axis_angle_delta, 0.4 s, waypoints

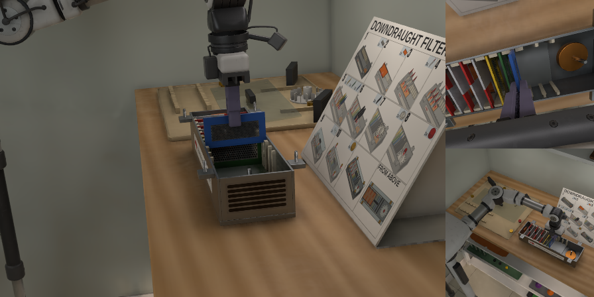R 656 -407 920, 1 0 -100, 0 -100 0, 3. Base. Camera 483 -1541 1232, 12 94 -30, 99 -15 -6

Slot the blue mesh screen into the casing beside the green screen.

position: 0.1 0.0 -3.6; rotation: 0.83 0.55 -0.08 0.9; gripper: 0.0
base: 0.0 0.0 0.0
